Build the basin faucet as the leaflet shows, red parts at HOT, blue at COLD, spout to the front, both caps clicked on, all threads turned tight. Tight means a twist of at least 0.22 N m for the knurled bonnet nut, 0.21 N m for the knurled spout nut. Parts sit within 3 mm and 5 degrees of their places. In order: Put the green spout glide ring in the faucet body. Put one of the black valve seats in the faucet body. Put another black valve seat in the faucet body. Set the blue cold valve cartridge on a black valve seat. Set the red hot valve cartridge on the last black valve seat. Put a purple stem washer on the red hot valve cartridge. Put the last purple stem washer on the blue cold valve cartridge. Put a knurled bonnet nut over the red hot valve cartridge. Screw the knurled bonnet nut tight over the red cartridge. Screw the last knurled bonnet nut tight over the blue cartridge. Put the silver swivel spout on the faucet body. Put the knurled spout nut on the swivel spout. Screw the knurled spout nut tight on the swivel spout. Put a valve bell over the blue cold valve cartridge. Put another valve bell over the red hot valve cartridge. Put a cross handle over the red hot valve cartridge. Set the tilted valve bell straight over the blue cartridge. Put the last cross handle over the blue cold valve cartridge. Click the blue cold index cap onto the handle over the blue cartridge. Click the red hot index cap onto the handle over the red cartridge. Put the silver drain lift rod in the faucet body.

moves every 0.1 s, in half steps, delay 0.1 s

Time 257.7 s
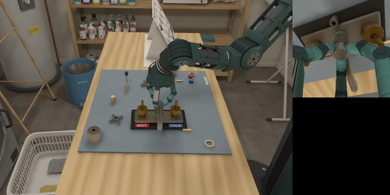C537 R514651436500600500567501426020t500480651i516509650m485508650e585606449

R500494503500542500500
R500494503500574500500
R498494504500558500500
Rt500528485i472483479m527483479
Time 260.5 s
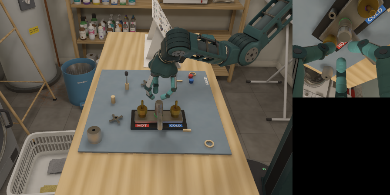C537 R510639435484599498524502403027t500479651i519511651m481511652e580601446

R444456474517466504500t500483501i514508501m486508501
R444456476514464504500m490506500
R447456477514464504500
R448458478512466505500
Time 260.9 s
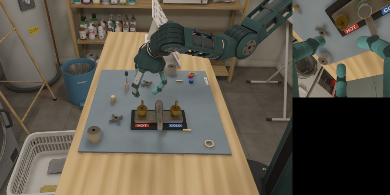C537 R498629429481598506548514413062t500460653i534519653m466520653e574591440

R451460478510466509500
R455464480509464511500
R458466480509464511500
R456466482506464511500
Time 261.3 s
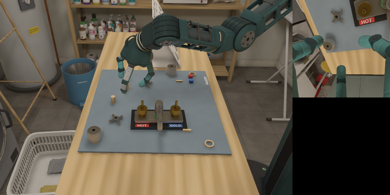C537 R487620425474596509568525431066t500458653i535520653m464521652e571584438

R456466482506464511500
R458466483507464512500
R458466480507464512500
R458466480506464511500
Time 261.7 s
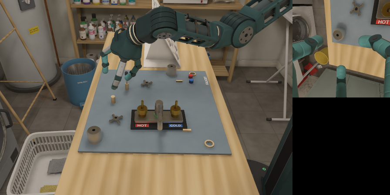C537 R477613421465593506582534454067t500458653i536520653m464521652e569581438

R456466482508464509500
R456466485509464511500
R458466483507464512500
R456466482506464511500
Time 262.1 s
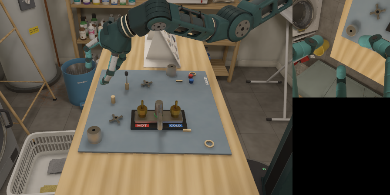C537 R467605416457590501588542480067t500458653i536521653m464521652e566576439

R456468482506464511500
R459470482506466511500
R466480487505472509500
R474490490502480506500
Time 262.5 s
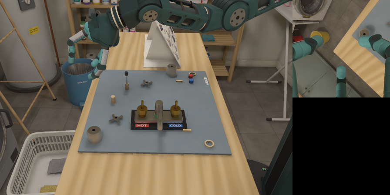C537 R458598412451587494587549507067t500458653i536521653m464521652e561568442

R486498493
R496498498501496502500
hold
hold
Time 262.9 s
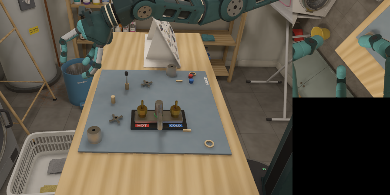C537 R454597410449586491584552516067t500458653i536521653m464521652e559562443

R500502500
R500506500
R500514500e500516500
R501526502e500530500
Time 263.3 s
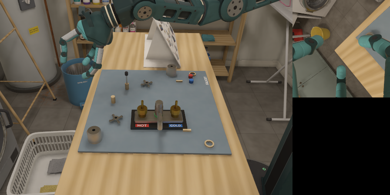C537 R454597410449586491584552516067t500458653i536521653m464521652e559562443

R500536500e500536500
R500540500e500540500
R500550500e500542500
R500548500e500540500
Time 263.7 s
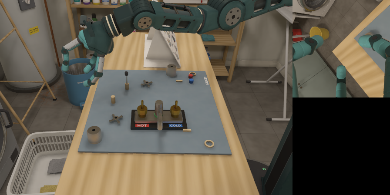C537 R454605411449586491584552516067t500458653i536521653m464521652e559570443

R500540500e500538500
R500536500e500538500
R500538500e500540500
R500540500e500542500
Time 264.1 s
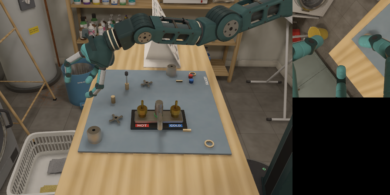C537 R454614410449586491584552516067t500458653i536521653m464521652e560579443

R500542500e500544500
R500542500e500544500
R500544500e500544500
R500544500e500544500
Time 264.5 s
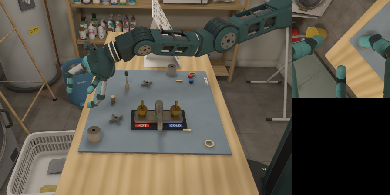C537 R454625410449586491584552516067t500458653i536521653m464521652e559591443

R501544502e500544500
R501540502e500540500
R500536500e500536500
R500536500e500536500
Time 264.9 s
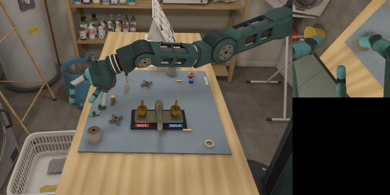C537 R454634411449586491584552516067t500458653i536521653m464521652e560598443

R500534500e500534500
R500534500e500534500
R500534500e500536500
R500536500e500538500
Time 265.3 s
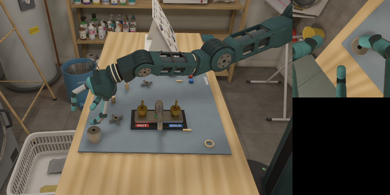C537 R454641410449586491584552516067t500458653i536521653m464521652e560606443

R500538500e500540500
R500536500e500540500
R500528500e500538500
R500516500e500524500
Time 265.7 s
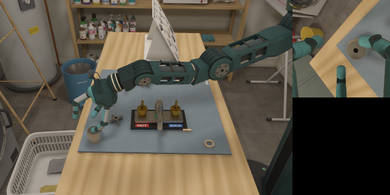C537 R454650410449586491584552516067t500458653i536521653m464521652e560614443

hold
hold
R501502502
hold
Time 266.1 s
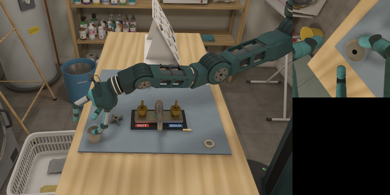C537 R454651410449586491584552516067t500458653i536521653m464521652e559617443

hold
R500510500499498498500
R500520500499494498500
R500528500500494500500
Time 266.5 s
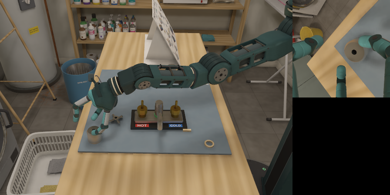C537 R454652410450586490584551516067t500458653i536521653m464521652e559618443

R500532500
R500530500
R500526500t500503500i497498500m502499500
R500516500t500505500i495497500m504498500
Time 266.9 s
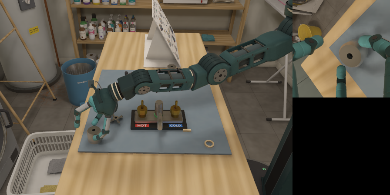C537 R454659410450586489584551519067t500458653i536521653m464521652e559619444

Rt500505500
Rt500505500i495497500m504498500
Rt500505500m504498500
Ri499500500m504498500
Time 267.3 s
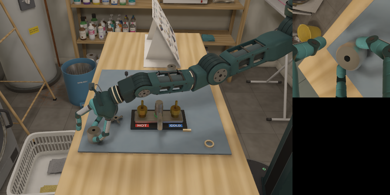C537 R454661411450586489584551518057t500463653i531518653m467519652e559619444

Rt500502499i495497498m504498499
Rt500506498i489494496m510494497
Rt500510496i483490493m516491494
Rt500510497i483490494m517490494
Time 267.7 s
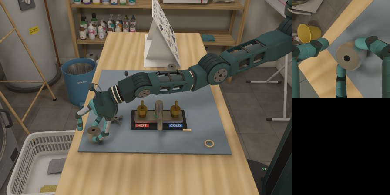C537 R454661410450586489584551518052t500468652i530517652m468518653e559619444

R500496500
R500484500t500491503i500500501m503498500e500488500
R500466500i500500501e500476500
R501454502t500491503m504498500e501470502
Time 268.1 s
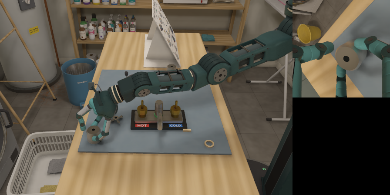C537 R454660410450586489584551518046t500476650i529517652m469518652e559618444

R501456502m505497500e503466500
R501464502i496498499e500464500
R500466500m506497499e500464500
R500464500i495497499e502466499
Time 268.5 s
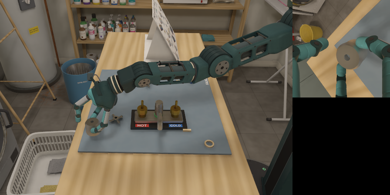C537 R454650411450586489584551519053t500467652i531518653m469518653e559610444

R500464500m506496498e502466499
R502468499i494497498e502466499
R502466499i493496498e502464499
R500464500m507496498e500462500
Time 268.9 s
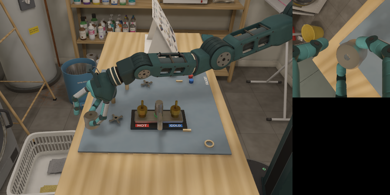C537 R454642410450586489584551518053t500467652i531518653m470517653e559601444

R500468500i493496498e500464500
R501480502i492495498e500468500
Rm507496497
Ri491495497m508496497
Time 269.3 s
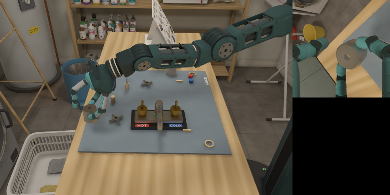C537 R454636410450586489584551518053t500467652i531518653m470517653e559595444

hold
Ri490494497m508495497
hold
R501496502500502500500m509495497
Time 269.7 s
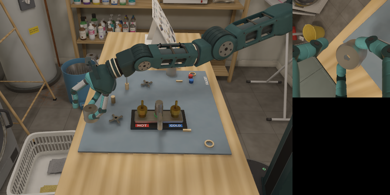C537 R454636410450586489584551518052t500467652i531518653m470517653e560595444

R515490506500506500500i490494497
R529486510500508500500i489494497m510494497
R543488514500510500500
R559488521500516500500
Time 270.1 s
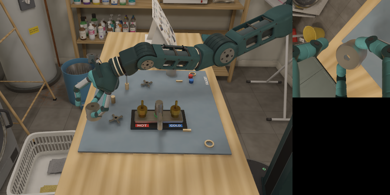C537 R457635412450586491584551515052t500467652i530518653m470517653e562602444

R574492527500520500500i488493496m511494497
R585494531500522500500
R593496534500524500500
R598496536500524500500i488493496m512493497
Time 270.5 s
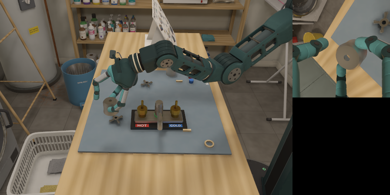C537 R472633417448586497585552504052t500467652i530517653m470518653e572620444

R598496536502524499500i487493496
R596494534502524499500
R596494534500526497500m513493496
R596496534500526497500i487492496
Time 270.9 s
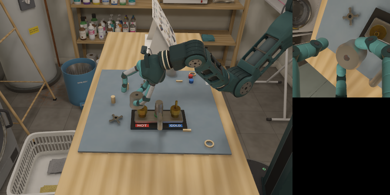C537 R494632425448585506584552488052t500467652i530517653m470518653e584633444

R596496534502526499500
R595496536502526499500m514492495
R591498534502524499500i486492495
R570508525502520499500
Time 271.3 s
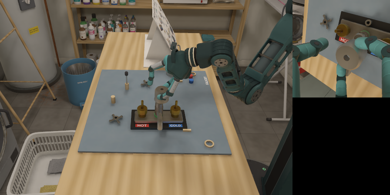C537 R515631433450585515581552472052t500467652i530517653m470518653e594641444

R544520515502514499500m515492495
R519518507
R504506502i485491495
Rm515491494
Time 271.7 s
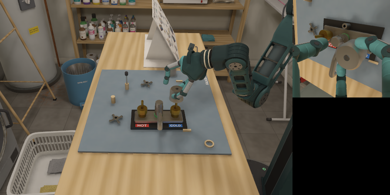C537 R526634437452585521578552464052t500467652i530517653m470517653e601645445

Rm516491494
R500500500
R501510502i484491495
R503524503m516491494
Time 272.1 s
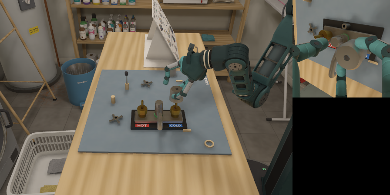C537 R526634437453586521578552464052t500467652i530517653m470517653e601645445

R501532502
R501532502m517490494
R500530500i483490494
R502532499
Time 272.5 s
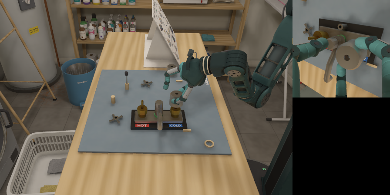C537 R527640438453586521578552464052t500467652i530517653m470517653e604647448

R502528499
R500522500
R500524500i482490493m518490493
R500528500
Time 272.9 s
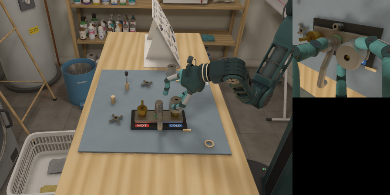C537 R527647438453586521578552464051t500467652i530517653m470517653e607649450

R500530500
R500528500t500498500i484490494m516491494
R500520500t500493500i489493495m511493495
R500510500t500493500i490494495m510494495
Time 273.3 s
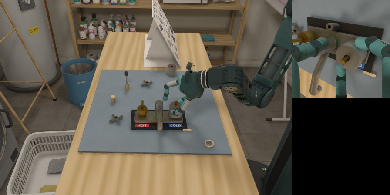C537 R527653438453586521578552464052t500467652i530517653m470517653e610651452

R500504500i491495495m509495495
hold
Ri492495497m508496497
Ri493496497m507496497
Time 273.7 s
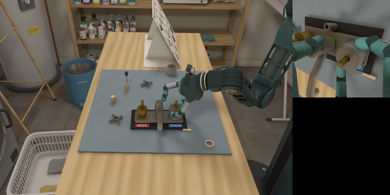C537 R527655438453586521578552464057t500460652i530518651m470517651e611651453

Ri494496498m506497498
Ri495497498m505497498
R500498500i495497499m504498499
R500478500i496498499m503498499
R500454500i497498500m503499500
R501438502m502499500
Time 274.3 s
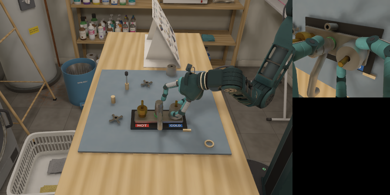C537 R526653438453586521578552464058t500460652i531518651m469518651e610651452

R503434503499502498500i498499500m501499500
R503450532498506494500i499499500m501500500
R502474568497512487500t500502500
R504494596494516484500t500503499i497498500m503498500
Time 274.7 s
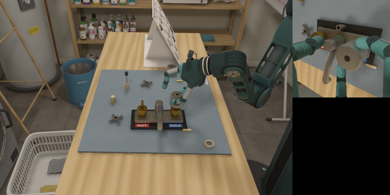C537 R527640440455587521578550462059t500460652i531518652m468518651e603647448

R504508608492518484500t500502500i502501501m499501501
R504514611490520482500
R505514610490522482500
R506512607490522485500
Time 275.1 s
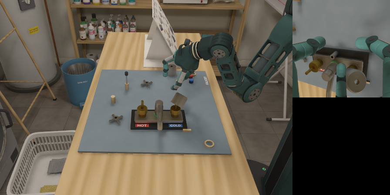C537 R528641463469593520578537449057t500462652i532518652m468518652e597646457

R506512607490520485500
R505512610487520485500
R505514613487522485500
R504514611487522487500
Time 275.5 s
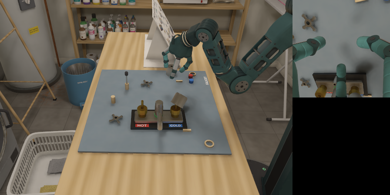C537 R530644487484597515572523435059t500462652i533519653m467519652e592645469

R505514610487520487500
R506516607485518489500
R506524601485518489500
R506534576489512493500
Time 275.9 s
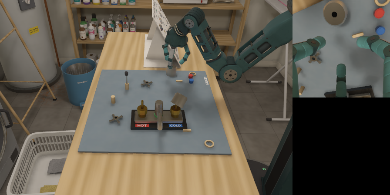C537 R532648511495600506563507422059t500462652i533519653m467519652e588641484

R502540543492506496500
R500530516
hold
hold
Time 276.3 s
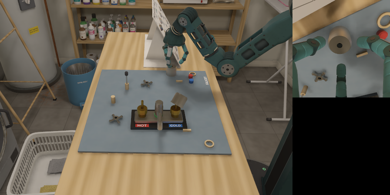C537 R532655522500600499558499418059t500462652i533519653m467519652e589641491

hold
R497506503502500499500
R495514504502498499500
R497520503
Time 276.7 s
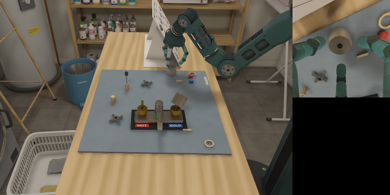C537 R532656522500600500558500418059t500462652i533519653m467519652e589641491

R500524500
R500526500
R500524500t500503500i497498500m502499500
R500516500t500508500i493496500m507496500
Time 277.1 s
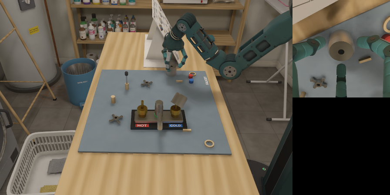C537 R532661522500600500559500419059t500462652i533519653m467519652e591643490

Rt500502500i498499500m502499500
Rt500506499i492495498m508495498
Rt500504500i497498500m503498500
R500498500500502500500i496498500m504498500
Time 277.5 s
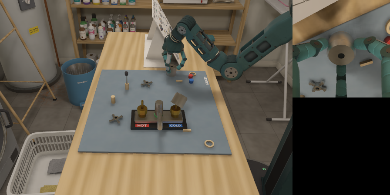C537 R532663522500600500559500419047t500468652i527516652m473516652e592644489

Rt500502499i497498499m503498499
Rt500506497i490494496m510494496
Rt500512495i484491493m516491493
R500496497t500513496i484491493m516491493
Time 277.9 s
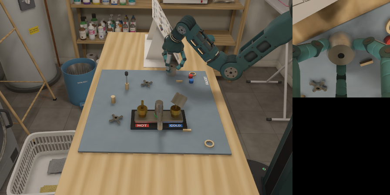C537 R532663522500600500558500418045t500469652i526515652m473515652e592643489

R497480490500496500500t500512496
R491462476500492500500
R481460448500486500500
R470464421500480500500
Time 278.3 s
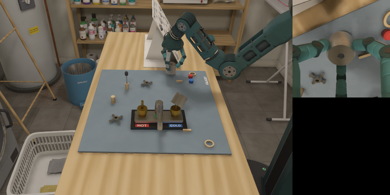C537 R530657519500600500561500421044t500470652i526515652m474515652e590642489

R466470409500478500500
R465472407500476500500
R463472409500476500500
R464472410500476500500
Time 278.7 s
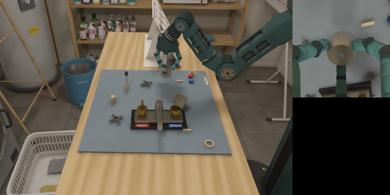C537 R523651499500600501574500433044t500470652i526515652m474515652e584639481

R466474409498478501500
R466474409498478501500
R466472409497478500500
R465472407497478500500
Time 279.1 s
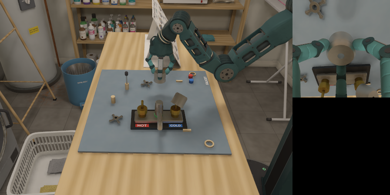C537 R515645479500600500585500447044t500470652i526515652m474515652e578634472

R466472409500480500500
R466472409500480500500
R465472407498480501500
R463474409498482501500
